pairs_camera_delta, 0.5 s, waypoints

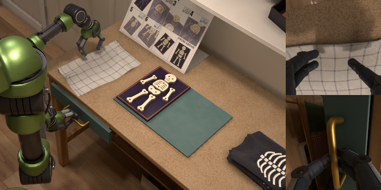R -300 100 1960, 56 -9 83, 41 -83 -37, 0, tips 0 -4 143, 12 2 145, -12 3 145. L -236 -208 2063, -7 68 73, 86 -33 39, 55, tips 0 37 145, 12 -36 147, -12 -36 147. Base. Camera 2248, 7 -67 -73

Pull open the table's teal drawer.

R: position x=-80 y=+57 z=-63 rotation rx=-1.7 ry=-1.7 rz=+0.8 thumb thumb_x=+0 thumb_y=+22 thumb_z=-14 index index_x=+0 index_y=-20 index_z=-12 middle middle_x=+0 middle_y=-17 middle_z=-10 | L: position x=-1 y=+0 z=-2 rotation rx=+0.1 ry=+0.1 rz=-0.1 grip=-1 thumb thumb_x=+0 thumb_y=+1 thumb_z=+0 index index_x=+0 index_y=+0 index_z=+0 middle middle_x=+0 middle_y=+0 middle_z=+0 | base forward=+0 left=+0 turn_left=+0.0
